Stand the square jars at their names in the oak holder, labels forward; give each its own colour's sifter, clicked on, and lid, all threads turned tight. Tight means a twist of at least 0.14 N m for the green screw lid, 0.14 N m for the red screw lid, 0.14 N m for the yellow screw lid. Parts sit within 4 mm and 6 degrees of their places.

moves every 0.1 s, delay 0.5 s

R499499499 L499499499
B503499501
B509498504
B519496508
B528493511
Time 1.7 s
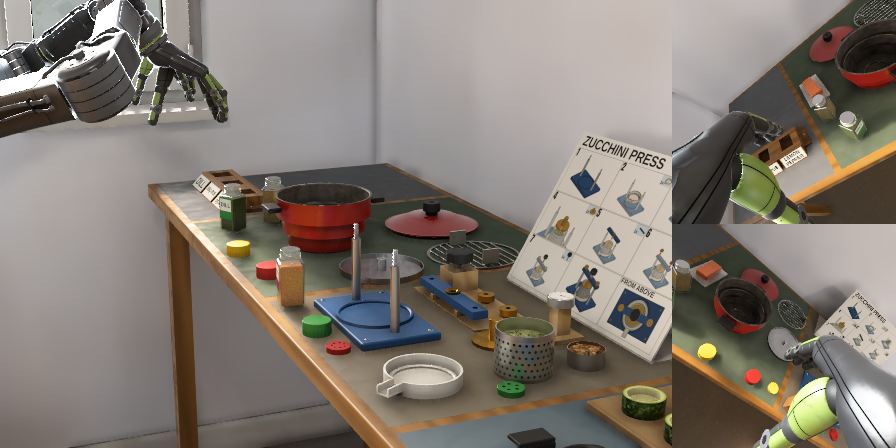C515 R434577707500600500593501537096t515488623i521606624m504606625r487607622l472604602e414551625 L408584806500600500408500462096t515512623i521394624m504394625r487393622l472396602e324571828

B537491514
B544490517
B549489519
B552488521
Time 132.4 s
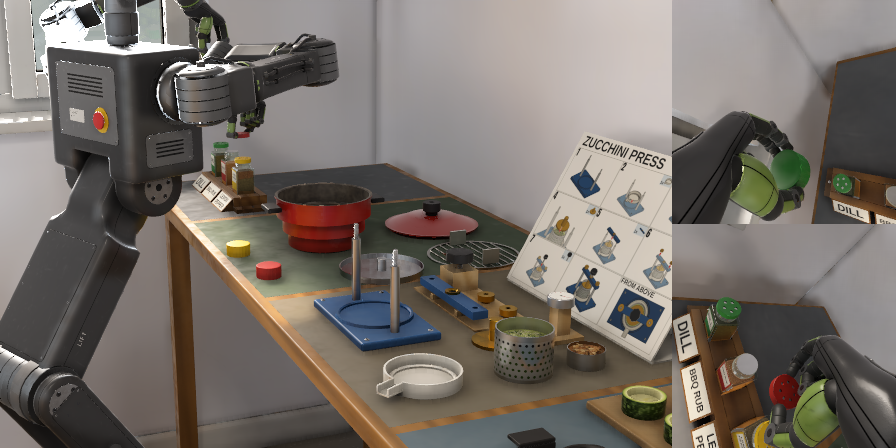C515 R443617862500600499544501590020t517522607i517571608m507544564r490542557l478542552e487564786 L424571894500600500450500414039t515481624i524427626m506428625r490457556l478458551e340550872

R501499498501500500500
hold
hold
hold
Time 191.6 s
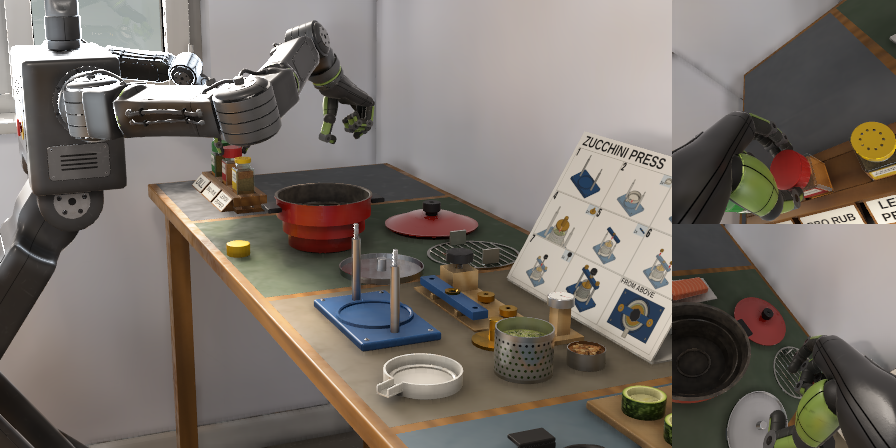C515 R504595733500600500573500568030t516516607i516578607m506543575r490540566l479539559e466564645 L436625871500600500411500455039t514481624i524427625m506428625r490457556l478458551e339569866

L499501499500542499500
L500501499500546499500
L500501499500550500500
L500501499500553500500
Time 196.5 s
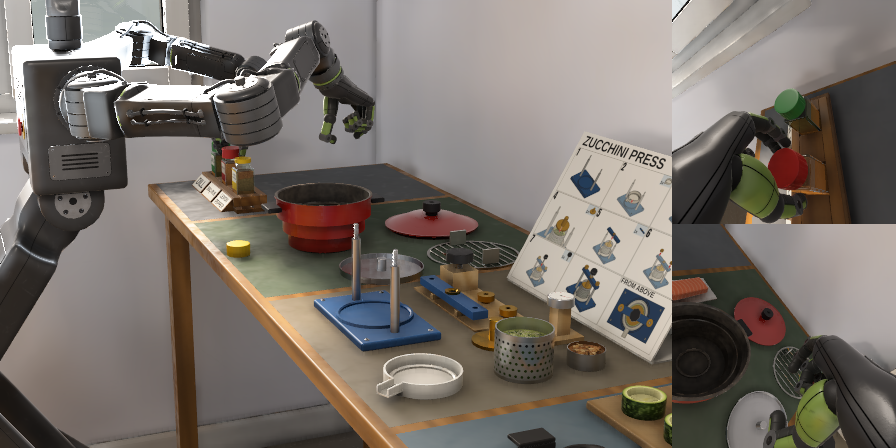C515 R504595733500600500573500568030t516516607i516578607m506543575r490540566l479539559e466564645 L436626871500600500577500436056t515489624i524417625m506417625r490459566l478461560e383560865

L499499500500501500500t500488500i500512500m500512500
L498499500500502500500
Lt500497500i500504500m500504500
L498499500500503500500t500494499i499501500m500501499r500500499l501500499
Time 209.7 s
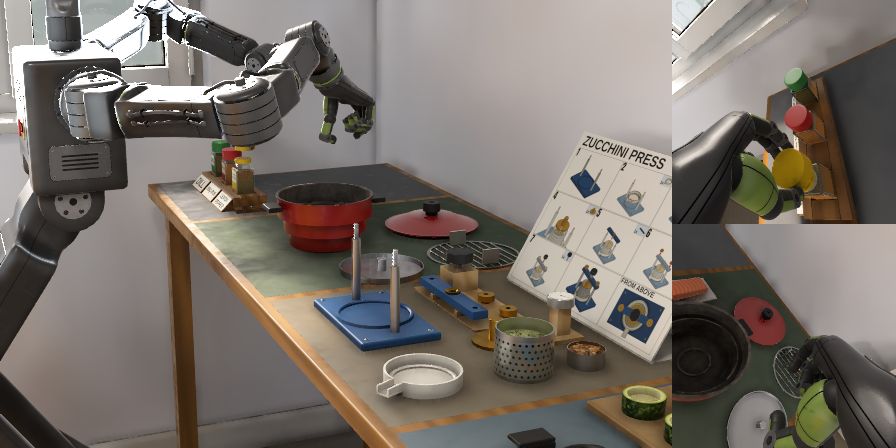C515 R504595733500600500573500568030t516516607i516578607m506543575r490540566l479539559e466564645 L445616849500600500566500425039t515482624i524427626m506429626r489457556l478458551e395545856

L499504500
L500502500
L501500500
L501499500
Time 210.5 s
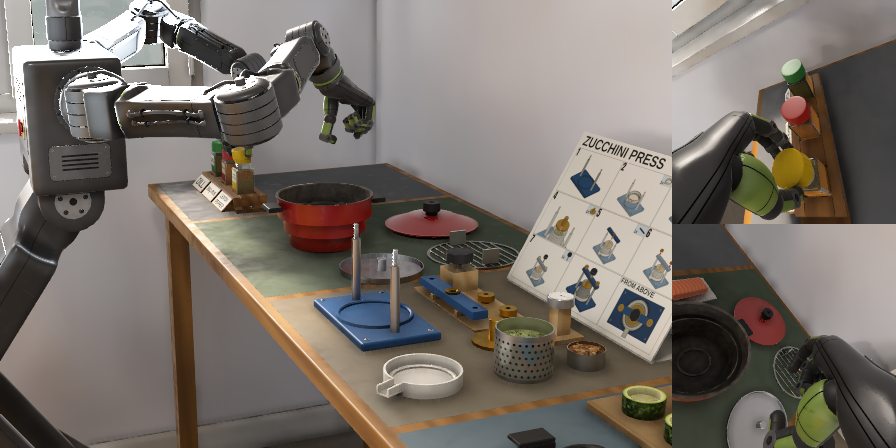C515 R504595733499600500573500568030t516516607i516578607m506543575r490540566l479539559e466564645 L443621847511599504566496425039t515481624i524427626m506429626r489457556l478458551e392547859

L501502500498500505500
L500501500498500504500
hold
L499499500
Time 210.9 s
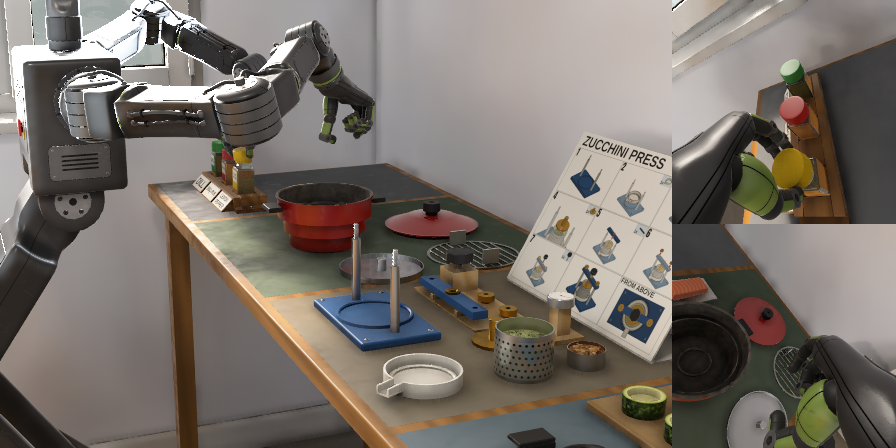C515 R504595733500600500573500568030t516516607i516578607m506543575r490540566l479539559e466564645 L444622847510599504566496425039t515481624i524427626m506429626r489457556l478458551e393547858

hold
hold
L499501500500500502500
L500503500499500504500
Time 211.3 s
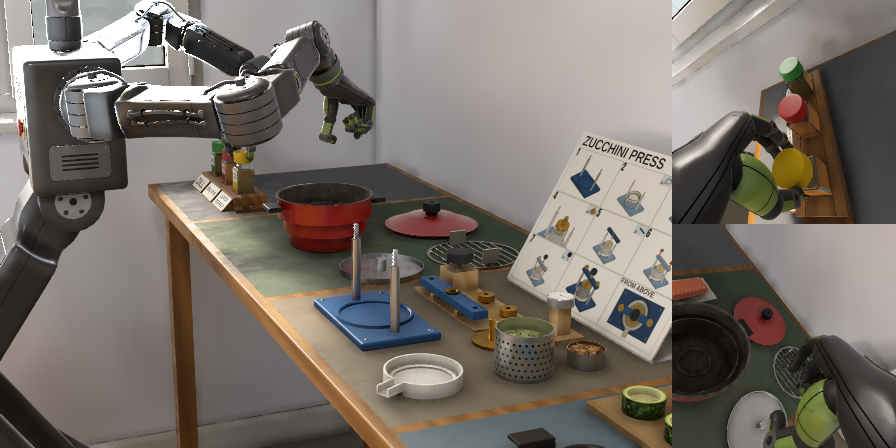C515 R504595733499600500573500568030t516516607i516578607m506543575r490540566l479539559e466564645 L444623847504600501566498425039t515481624i524427626m506429626r489457556l478458551e395548857

L500504500
L500504500499500501500
L499502499
Le502497498
Lt502485497i499509498m501506498
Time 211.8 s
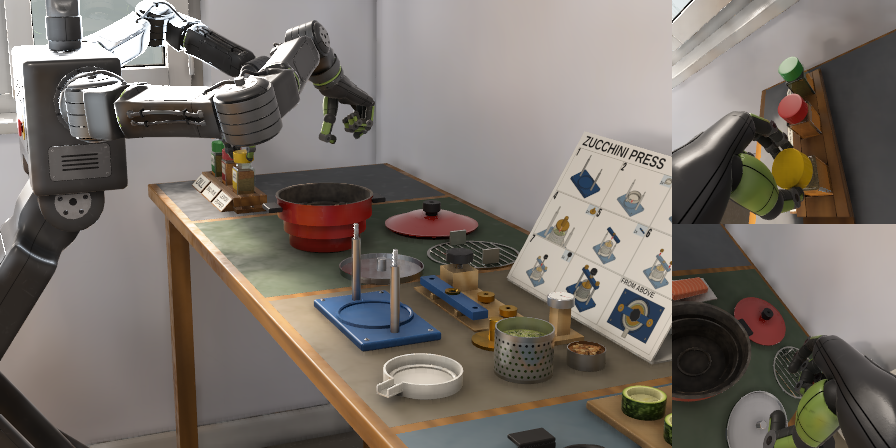C515 R504595733500600500573500568030t516516607i516578607m506543575r490540566l479539559e466564645 L444623848502600501566499425039t515481624i524427626m506429626r489457556l478458551e396548857

Lt502486498i499508499m501505499
Lt502487498
L499500500t502485497m500505498
L499500501500504500500t502482497i498510498m500507498
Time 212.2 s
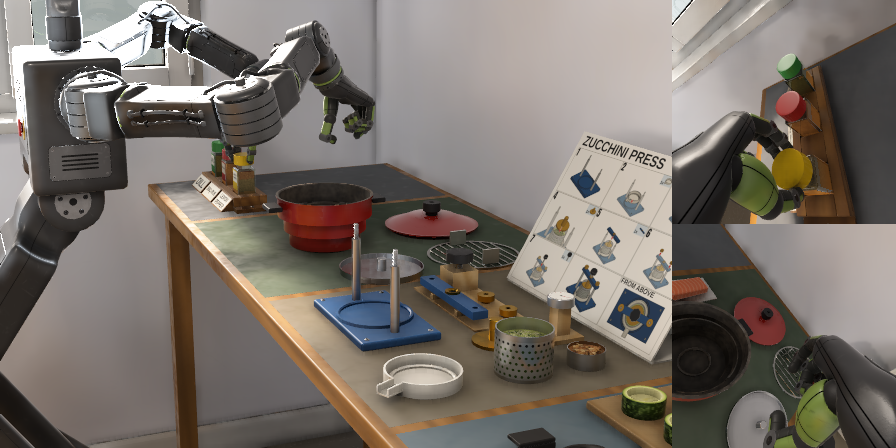C515 R504595733499600500573500568030t516516607i516578607m506543575r490540566l479539559e466564645 L444625847500600500566500425039t514482624i524427625m506429625r489457556l478458551e397549857

L499501501500523500500
L499501502500543500500
L499501502500553500500t502482496
L499501502500555500500e461512519
L499501502500555499500e450522522
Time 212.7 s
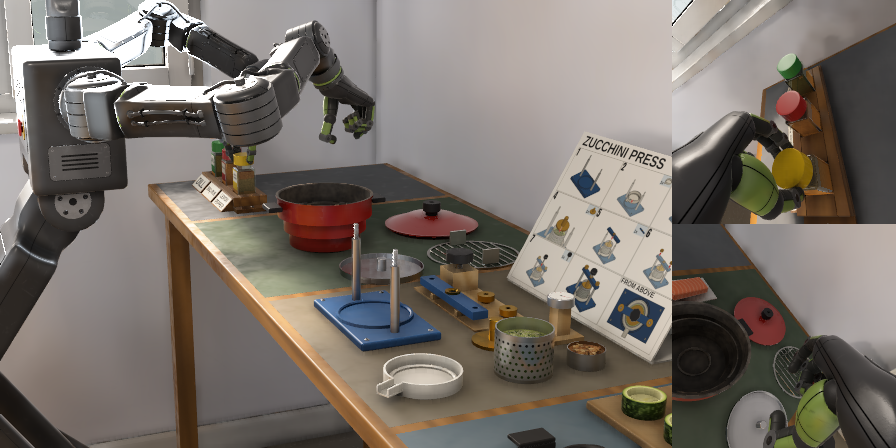C515 R504595733499600500573500568030t516516607i516578607m506543575r490540566l479539559e466564645 L444625847500600500566500425039t515482624i524427626m507429625r489457556l478458551e397548856

L500502502500555499500e444529520
L500501502501556500500
L500501502501555500500
L500501501501552499500
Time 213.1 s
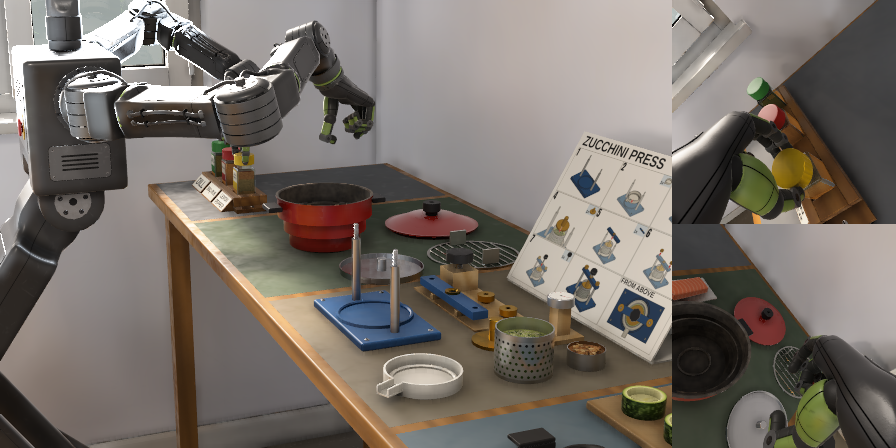C515 R504595733499600500573500568030t516516607i516578607m506543575r490540566l479539559e466564645 L444625848500600499520500402038t515481624i523427626m506429625r489457556l478458551e389547860

L500501501500549499500t500482497
L500502500500545500500
L500502500500540500500
L500501500500538500500
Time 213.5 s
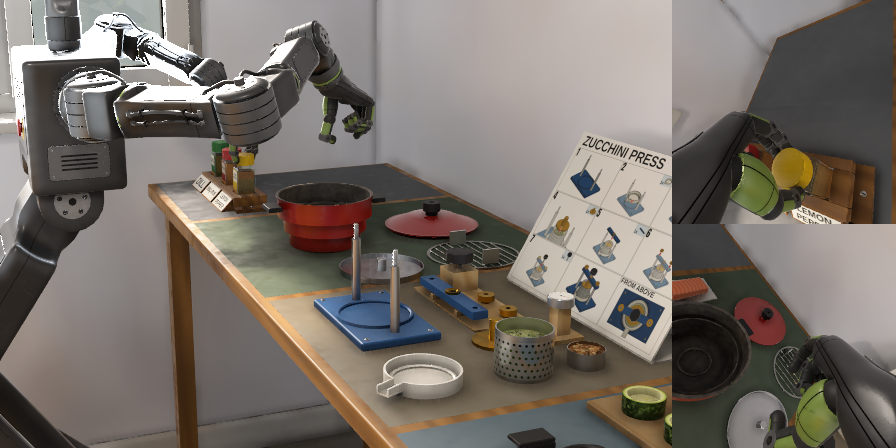C515 R504595733499600500573500568030t516516607i516578607m506543575r490540566l479539559e466564645 L444625848499600499443499418038t516481624i523427626m506429625r489457556l478458551e367557868

L500501500500537499500
L500502500500537499500
L500501499500537500500
L500501499500540500500
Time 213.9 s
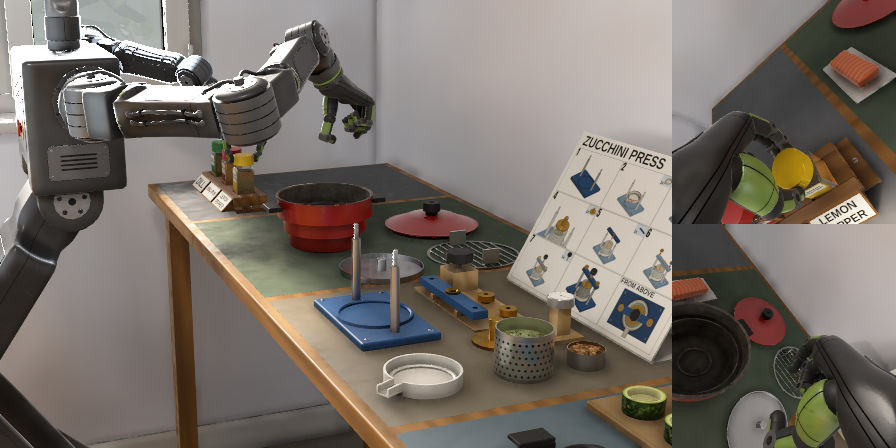C515 R504595733500600500573500568030t516516607i516578607m506543575r490540566l479539559e466564645 L445625848499600500403499475038t516482624i523427625m506430625r489457556l478458551e350564868

L500501499500543499500
L500501498500547499500
L499501498500551500500
L499501498500554500500
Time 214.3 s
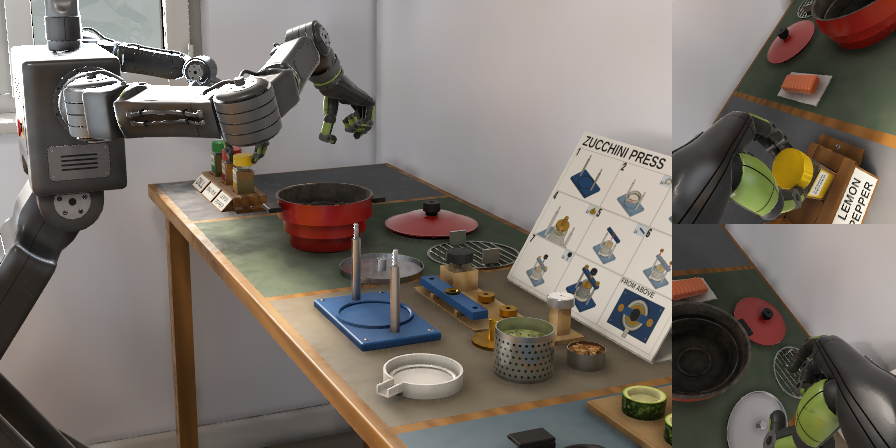C515 R504595733499600500573500568030t516516607i516578607m506543575r490540566l479539559e466564645 L445625848500600500404500529038t516482624i523427625m506430625r489457556l478458551e349565868

L499501498500556500500t499482496i499510498e552498492
L499501498500556500500
L498501498501556500500e549498486
L498501498501556500500
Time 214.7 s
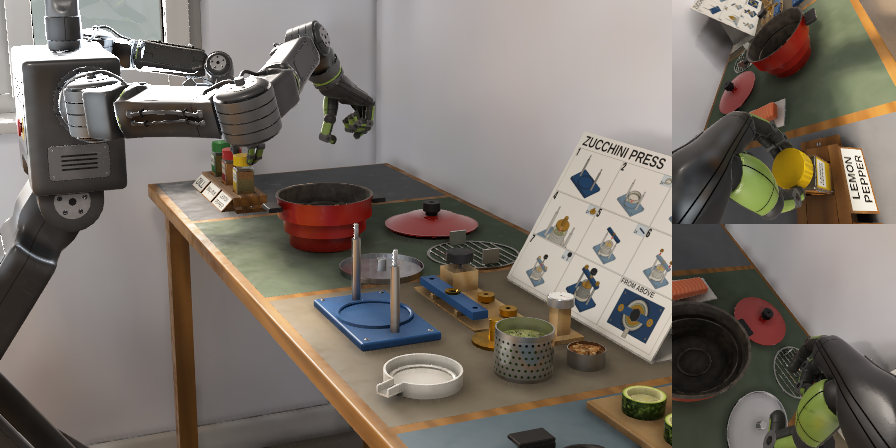C515 R504595733500600500573500568030t516516607i516578607m506543575r490540566l479539559e466564645 L446625848500600500438500579038t516481624i523427625m506429625r489457556l478458551e360564869

L498501498501555500500e539497484
L498501499501548501500
L499500499501529501500
hold
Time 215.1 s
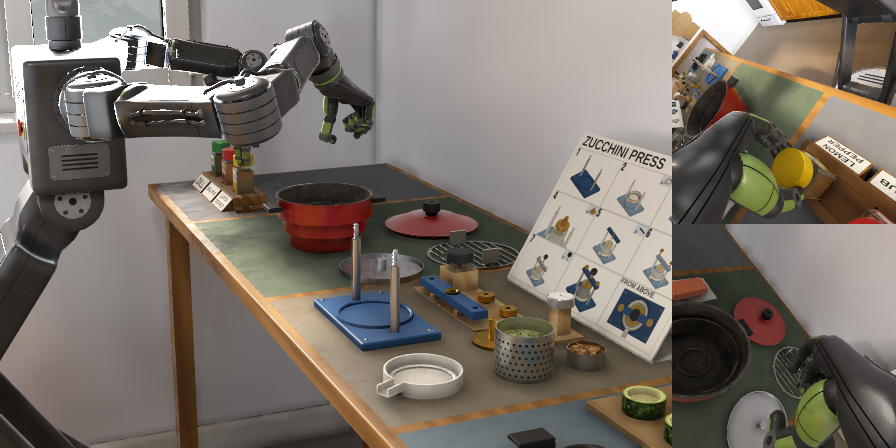C515 R504595733500600500573500568030t516516607i516578607m506543575r490540566l479539559e466564645 L446625847501600500513500599038t516481624i524427625m506429625r489457556l478458551e380563866

L499500500500502500500
hold
Lt500489498i500507499m500505499
Lt500497500i500502500m500501500
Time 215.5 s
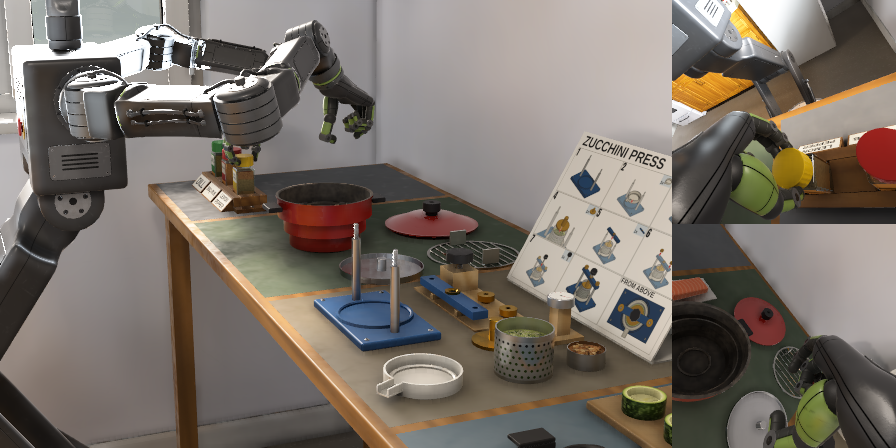C515 R504595733500600500573500568030t516516607i516578607m506543575r490540566l479539559e466564645 L445625847501600500579500562038t515481624i524427625m506429625r489457556l478458551e395562861

L499500500500498499500t500502500i500498500m500498500
L499501500500496499500t500503500i499496500m500496500
L500501500500489500500t500506500i499493500m500491500r500501501l500500501
L500499500500471500500t500508500i500492500m500490500r500502503l500502504e487500506
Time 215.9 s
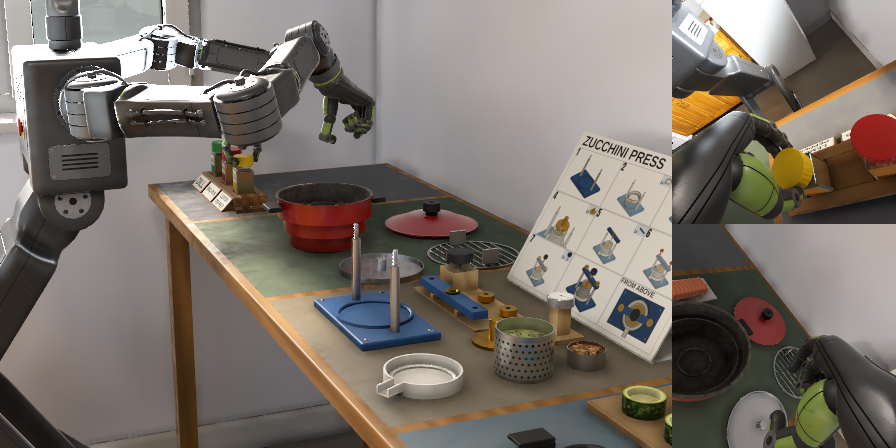C515 R504595733499600500573500568030t516516607i516578607m506543575r490540566l479539559e466564645 L445625847500600500584500554038t515481624i524427625m506429625r489457556l478458551e397562860

L500498501500454500500t500505500i500495500m500493500r500501503l500501503
L499498501499447500500t500502500r500502506l501502505
L499499501499446499500l501500503e459501514
L499499501500446499500t500499500r500500504l500500503
L499499501500446500500r500500502l500500502
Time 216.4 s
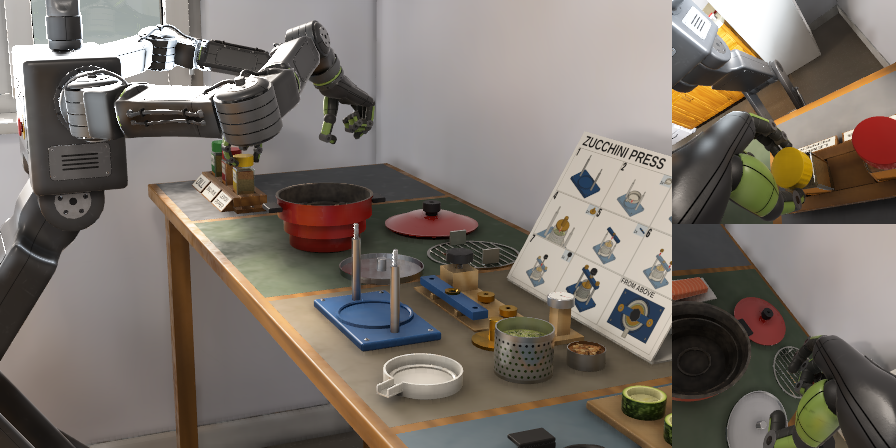C515 R504595733499600500573500568030t516516607i516578607m506543575r490540566l479539559e466564645 L445626847500600500579500561046t515485624i524423626m507424626r490457556l478458551e396563860

L499498501499446500500r500500502e451500507
L499498501499447499500r500500502l501500501
L499499500500452499500r500500502l501500501
L499499500500456499500
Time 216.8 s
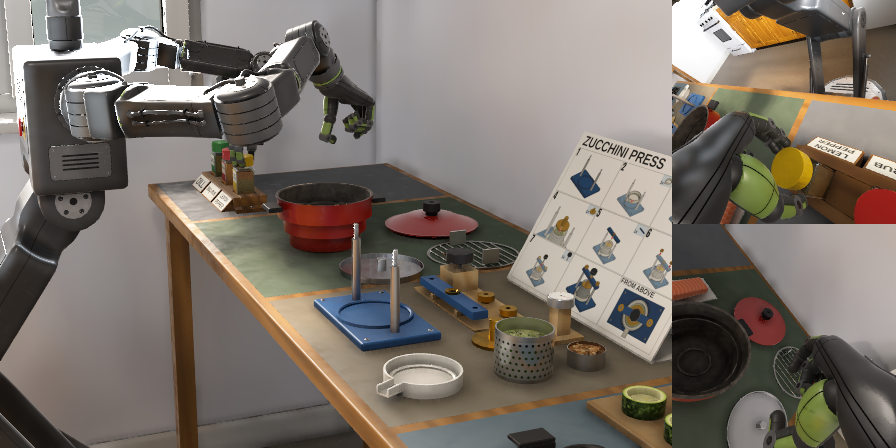C515 R504595733500600500573500568030t516516607i516578607m506543575r490540566l479539559e466565645 L446626847500600500519500598057t515489624i524418626m507418626r490460562l478460556e382563866

L499499500500459500500
L498499500500462500500l500501501
L498499500500463500500
L499499500500463500500
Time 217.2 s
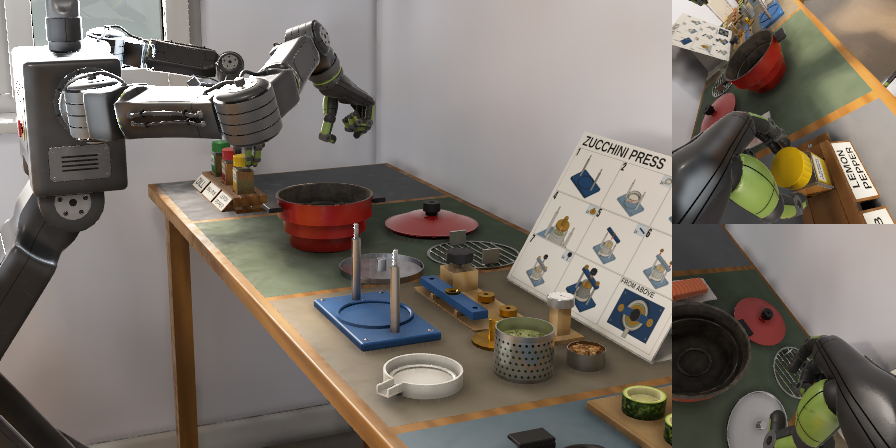C515 R504594733500600500573500568030t516516607i516578607m506543575r490540566l479539559e466565645 L446626848500600500443500582056t515489624i524418626m507418626r490460565l478460558e361564869

L499499500499463500500
L498499500500462499500
L499498500500460499500
L499498499500457499500
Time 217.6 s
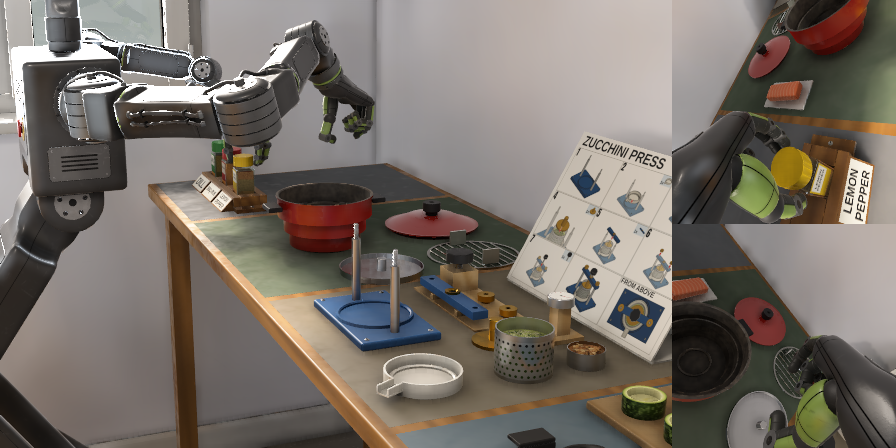C515 R504595733499600500573500568030t516516607i516578607m506543575r490540566l479539559e466565645 L445626849500600500406500535056t515489624i524418626m507418626r490460566l479461559e350566868

L499499499500453500500
L499499499500449500500
L499498498500447500500
L499498498500446500500
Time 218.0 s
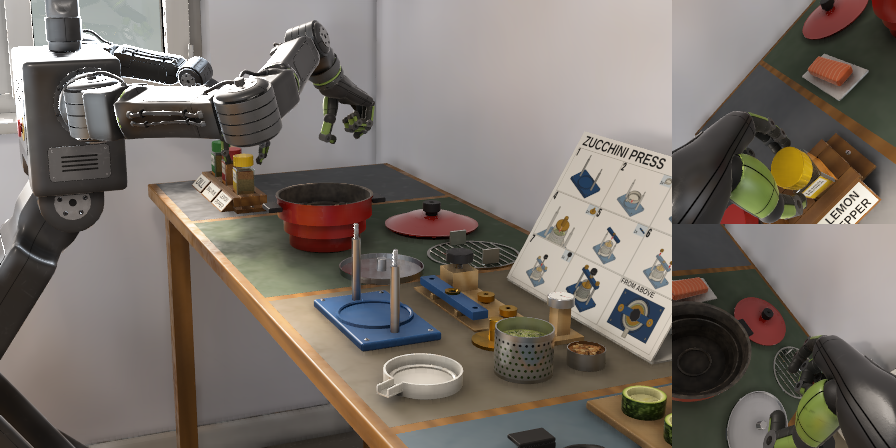C515 R504595733499600500573500568030t516516607i516578607m506543575r490540566l479539559e466565645 L445626849500600500402500482056t515489624i524418626m507418626r490460566l478461560e349566868

L498499498500445501500e556493488
L498500497499445501500
L498499497499445501500e546487482
L498500497499446501500e540479480
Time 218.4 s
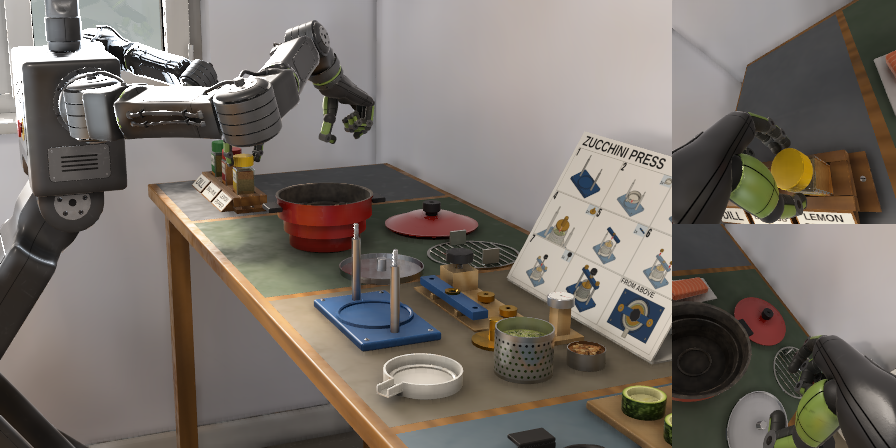C515 R504595733500600500573500568030t516516607i516578607m506543575r490540566l479539559e466565645 L444626849500600499435500424056t515489624i524418626m507418626r490460566l478461560e363563869

L500497498500454500500e531477481
L499498499500474500500
L499498500
L498499500
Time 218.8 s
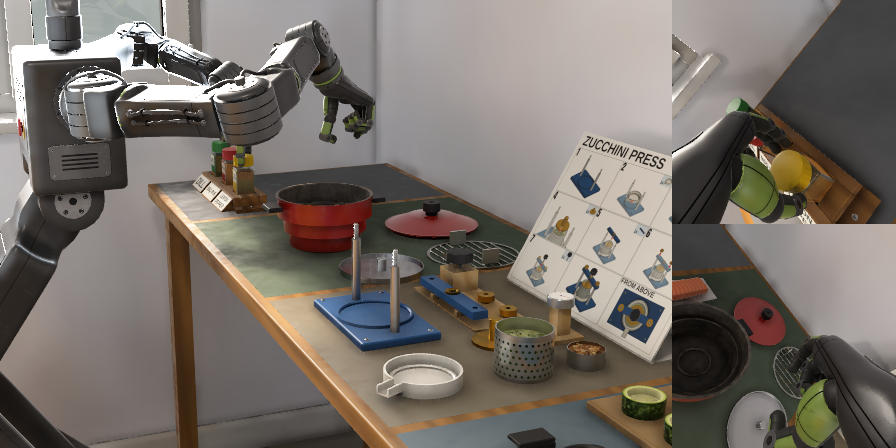C515 R504594733500600500573500568030t516516607i516578607m506543575r490540566l479539559e466564645 L444626848501600500509500400056t515489624i524418626m507418626r490460566l478461560e384561865

hold
Lt500490500i500509500m500510500
L501499501500501500500t500488500i500512500m500512500
Lt500493500i500508500m500508500
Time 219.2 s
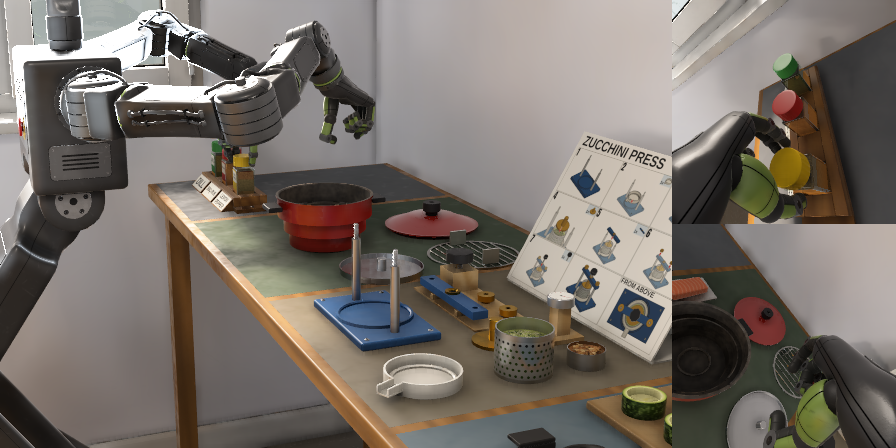C515 R504595733499600500573500568030t516516607i516578607m506543575r490540566l479539559e466564645 L444626847501600500565500424056t515489624i524418626m507418626r490460566l478461560e396554859

L500499501500502500500t501495499i500501499m500501499r500500499l501500499
L500499501500505500500t501485497i499504499m500504498r500500497l501499498
L499499500500510500500t502475494i499509498m499509497l501499497
L499499500500521500500i499511498m499510497r500500497
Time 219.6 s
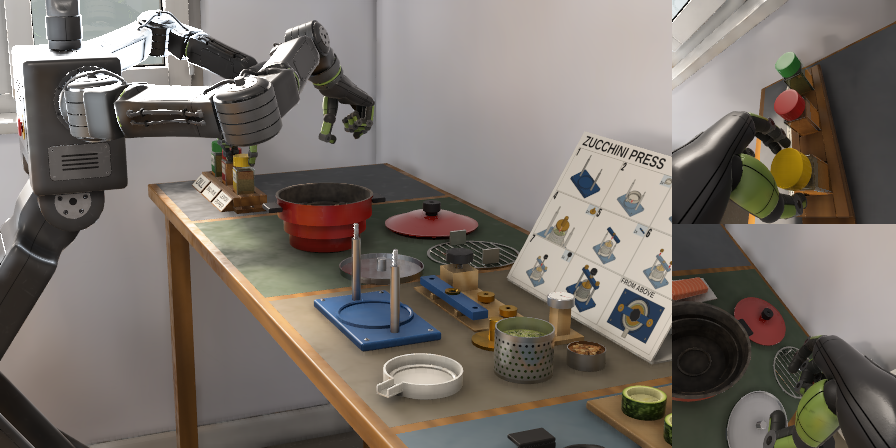C515 R504595733500600500573500568030t516516607i516578607m506543575r490540566l479539559e466564645 L444626847500600500566499425053t515487624i524419626m507419626r490460566l478461560e396554859

L499500501501537500500t501476494i499515497m500514496r500500497l501500498e483494507
L498500501501550500500m500514496l501500498
L498500500500555500500r500500497l500500498
L499500500500555500500t502475493m500512496l500500498
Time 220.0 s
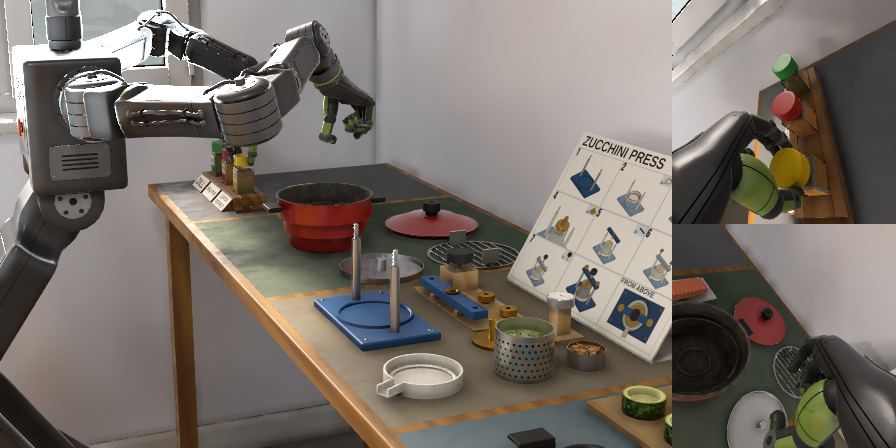C515 R504595733499600500573500568030t516516607i516578607m506543575r490540566l479539559e466564645 L445626848500600500563500422040t515481624i524425625m506426625r490460565l479461559e396554859

L499500501500555500500r500499497l500500498
L499500501501555500500
L499500501501554499500t501475493r500499497l500499498
L499500501500551499500
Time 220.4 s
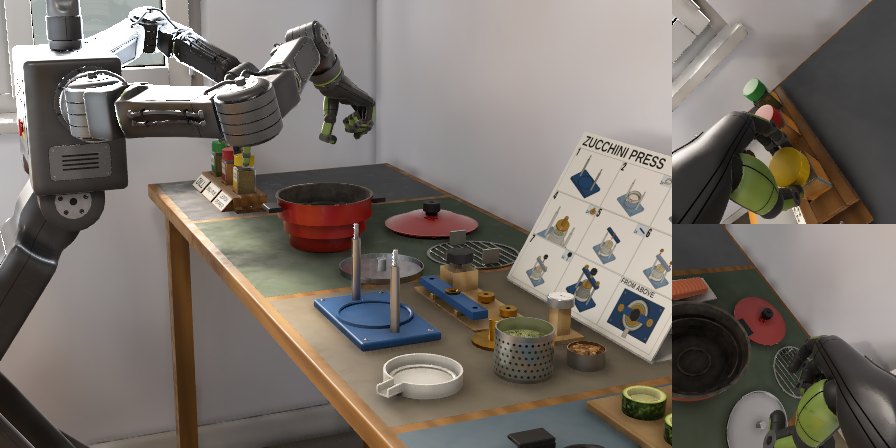C515 R504595733499600500573500568030t516516607i516578607m506543575r490540566l479539559e466564645 L445626848500600500518500402038t515479624i524426625m506427625r490460562l479460556e389552862

L499500501500546500500
L499500501500542500500r500499499l500499499
L500500500500539500500
L500500500499537500500
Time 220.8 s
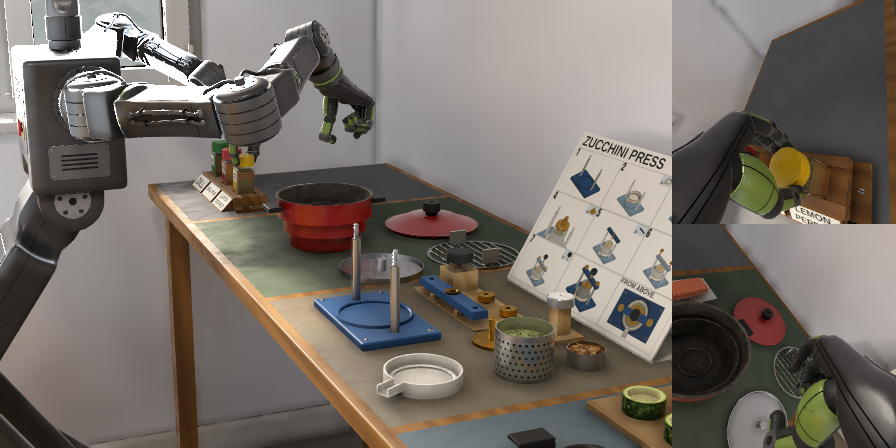C515 R504595733499600500573500568030t516516607i516578607m506543575r490540566l479539559e466564645 L445626848499600500440499420038t515480624i524426625m506427625r490459559l479460553e367557868

L499500500499536500500
L499500500500536500500
L499500500500537500500
L499500500500539500500
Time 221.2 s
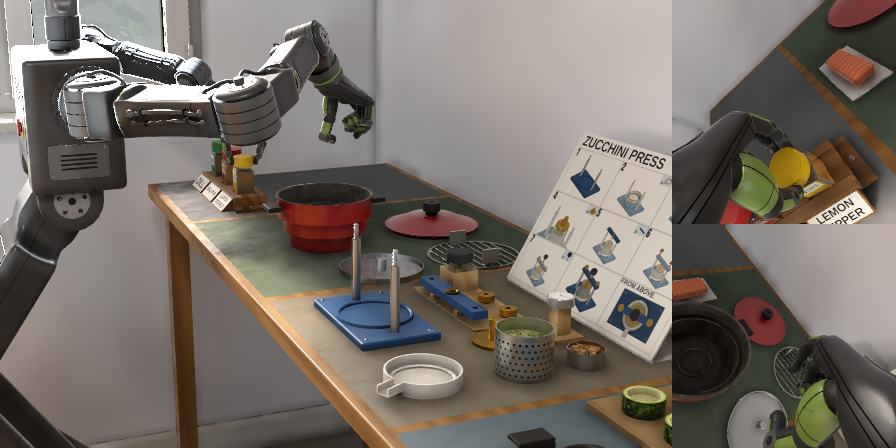C515 R504595733500600500573500568030t516516607i516578607m506543575r490540566l479539559e466564645 L444626848499600500403500477038t515479624i524426625m506427625r490459557l478459552e350564868

L499499499500542500500
L499499499500546500500
L499499499500550499500
L499499499501553499500
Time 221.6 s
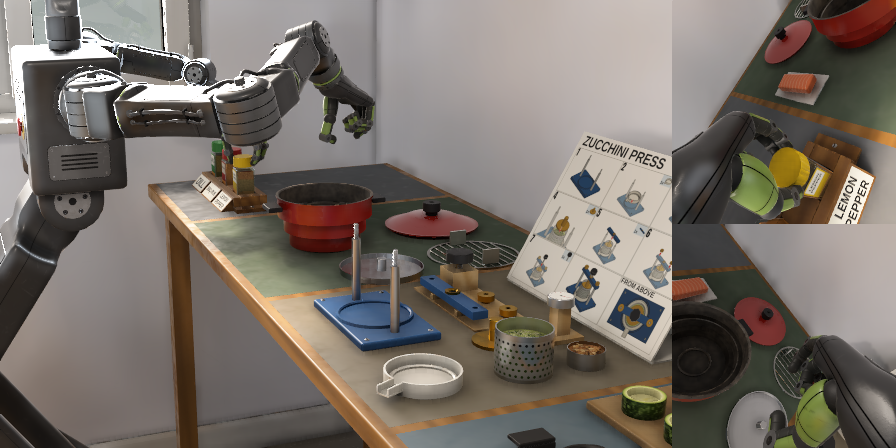C515 R504595733499600500573500568030t516516607i516578607m506543575r490540566l479539559e466564645 L445626848500600500405500530038t515479624i524426625m506427625r490458556l478459551e349565868

L499500499501555499500e552498493
L500500499501556500500
L499499499501556500500e551497486
L499499499501555500500
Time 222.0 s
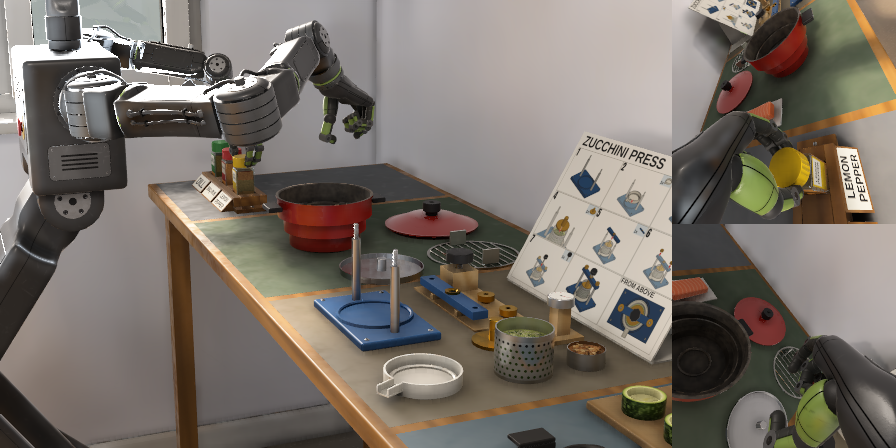C515 R504595733500600500573500568030t516516607i516578607m506543575r490540566l479539559e466564645 L445626848499600500439500579038t515479624i524426625m506427625r490458556l478459551e359564869

L498499499501551500500e537497485
L498499499501541500500
L498499500501529500500
L498499501500515500500
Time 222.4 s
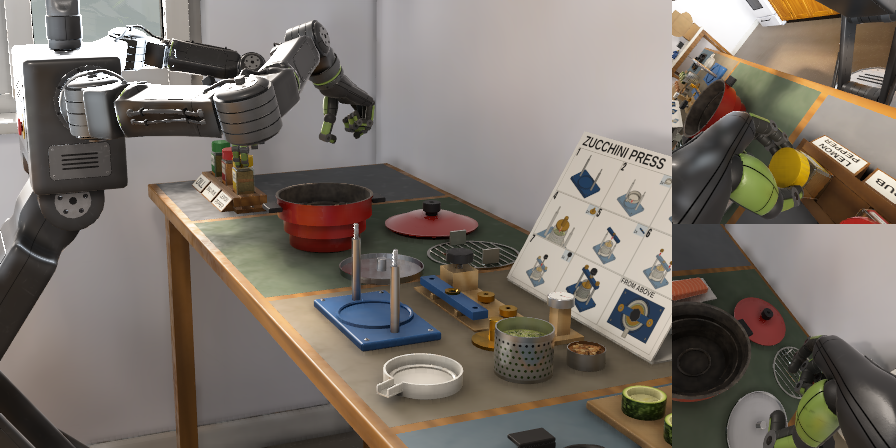C515 R504595733500600500573500568030t516516607i516578607m506543575r490540566l479539559e466564645 L445627848501600499514500599038t515479624i524426625m506427625r490458556l478459551e380563867

Lt495474493m500510497r500499499
hold
L498499501501501500500
Lt492474493m501510497
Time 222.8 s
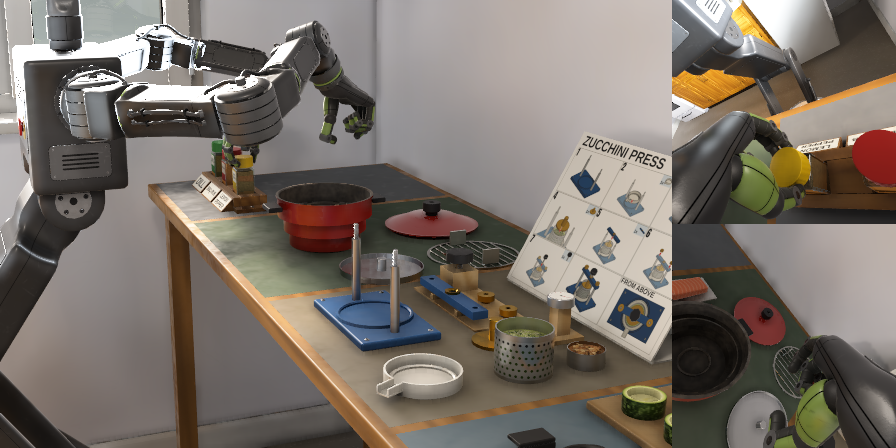C515 R504595733499600500573500568030t516516607i516578607m506543575r490540566l479539559e466564645 L445627848501600500576500565038t518480624i524426625m506427625r490458556l478459551e394562861

hold
L498499501500502500500
L498499501500506500500t491474492m502510497
L498499501500508500500
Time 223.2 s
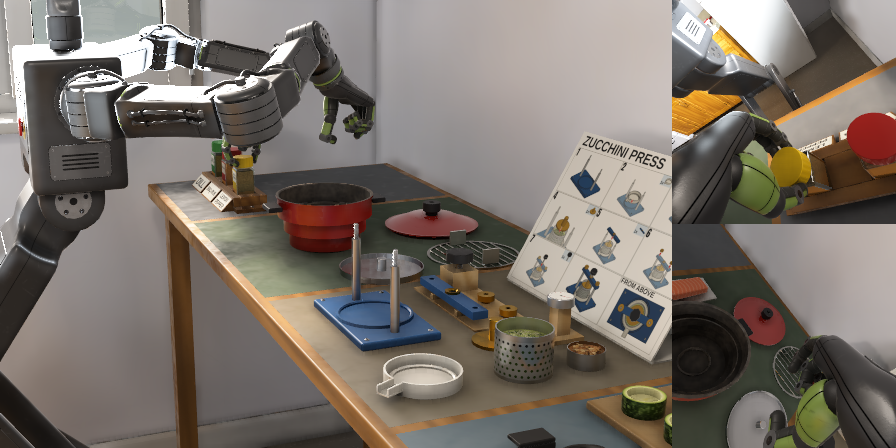C515 R504595733499600500573500568030t516516607i516578607m506543575r490540566l479539559e466564645 L445627848500600499584500555038t520480624i523426625m505428625r490457556l478459551e396562860

L498499501500506500500t489474492
hold
hold
L498500502501505500500e503495497
